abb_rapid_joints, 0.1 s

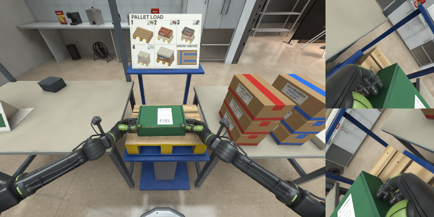R joints 16 47 -42 120 5 -36 148, 500 -114 84, 47 87 -16, 78 -49 -39, 45, tips 17 21 124, 21 78 125, 5 83 125, -12 80 121, -27 79 109. L joints 25 55 -52 118 3 -31 158, 504 132 84, 45 -88 -17, -79 -47 39, 52, tips 14 -12 124, 21 -83 126, 5 -75 125, -12 -83 122, -27 -84 109. Torso joints 382. Base. Head 0 43. Camera 104 1 557, 73 0 -68, 0 -100 0
T_ROB_R: MoveAbsJ [16.4,47.4,-41.8,119.5,4.9,-35.6,147.5], vmax, fine, tool0;
T_ROB_R: g_MoveTo 45.3;
T_ROB_R: Set_thumb [16.5,20.6,124.3];
T_ROB_R: Set_index [21.1,78.4,125.2];
T_ROB_R: Set_middle [4.7,83.5,125.2];
T_ROB_R: Set_ring [-12.3,80.5,121.2];
T_ROB_R: Set_little [-27.4,79.0,109.4];
T_ROB_L: MoveAbsJ [25.0,55.1,-51.7,117.8,3.2,-30.8,157.9], vmax, fine, tool0;
T_ROB_L: g_MoveTo 51.9;
T_ROB_L: Set_thumb [13.8,-12.1,124.2];
T_ROB_L: Set_index [21.3,-82.7,125.9];
T_ROB_L: Set_middle [4.7,-75.3,124.6];
T_ROB_L: Set_ring [-12.4,-82.9,121.8];
T_ROB_L: Set_little [-27.2,-84.1,109.4];
Set_torso [382.4];
Set_base [0.0,0.0,0.0];
Set_head [-0.1,42.9];

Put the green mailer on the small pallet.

T_ROB_R: MoveAbsJ [17.1,50.1,-42.0,119.7,7.9,-33.6,147.6], vmax, fine, tool0;
T_ROB_R: g_MoveTo 61.0;
T_ROB_R: Set_thumb [14.6,7.6,124.3];
T_ROB_R: Set_index [20.5,84.0,125.2];
T_ROB_R: Set_middle [3.6,84.6,125.2];
T_ROB_R: Set_ring [-12.2,84.7,121.2];
T_ROB_R: Set_little [-26.6,84.6,109.4];
T_ROB_L: MoveAbsJ [23.9,56.2,-49.5,118.1,6.1,-28.8,155.6], vmax, fine, tool0;
T_ROB_L: g_MoveTo 55.5;
T_ROB_L: Set_thumb [12.9,-8.2,124.2];
T_ROB_L: Set_index [21.3,-83.1,126.0];
T_ROB_L: Set_middle [5.7,-77.2,124.6];
T_ROB_L: Set_ring [-12.3,-83.6,121.8];
T_ROB_L: Set_little [-27.2,-85.9,108.8];
Set_base [0.1,0.2,0.0];
Set_head [0.0,42.9];
